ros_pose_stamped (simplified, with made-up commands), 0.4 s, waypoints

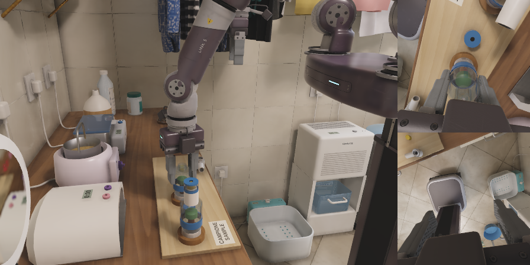R 329 -242 1120, 0 0 -100, 0 -100 0, 94. L 496 84 880, 1 0 -100, 93 37 1, 44. Camera 475 720 1236, -3 -93 -36, -100 3 1
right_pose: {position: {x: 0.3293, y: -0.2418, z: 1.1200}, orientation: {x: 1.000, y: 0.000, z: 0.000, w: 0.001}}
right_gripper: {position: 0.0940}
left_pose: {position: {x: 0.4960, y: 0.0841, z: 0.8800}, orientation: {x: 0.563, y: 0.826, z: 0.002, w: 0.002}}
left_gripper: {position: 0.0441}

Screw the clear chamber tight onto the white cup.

right_pose: {position: {x: 0.3292, y: -0.2417, z: 1.1200}, orientation: {x: 1.000, y: 0.000, z: 0.000, w: 0.001}}
left_pose: {position: {x: 0.4962, y: 0.0843, z: 0.8747}, orientation: {x: 0.700, y: 0.714, z: 0.001, w: 0.001}}
left_gripper: {position: 0.0361}
